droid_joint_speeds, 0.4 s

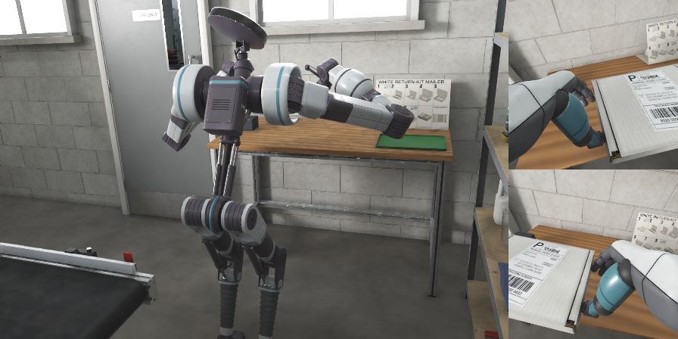R joints 84 53 -43 125 56 -79 71, 697 -148 1055, 6 41 -91, 100 -10 2, 74, tips 20 10 153, 30 105 155, 6 105 154. L joints 70 37 -20 124 48 -96 58, 698 149 1054, 5 -41 -91, -100 -9 -1, 75, tips 20 -11 153, 30 -106 154, 6 -106 154. Torso joints 412. Base. Camera -1583 -743 1519, 87 36 -33, 37 -93 -5

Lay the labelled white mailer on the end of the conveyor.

[0.00, 0.00, 0.00, 0.00, 0.00, 0.00, 0.00, 0.35, 0.000, 0.000, 0.000, 0.000, 0.000, 0.000, 0.000, 0.000, 0.000, 0.00, 0.00, 0.00, 0.00, 0.00, 0.00, 0.00, 0.37, 0.003, 0.000, -0.001, 0.000, 0.000, 0.000, 0.000, 0.000, 0.000, 0.000, 0.004, -0.009, 0.095]
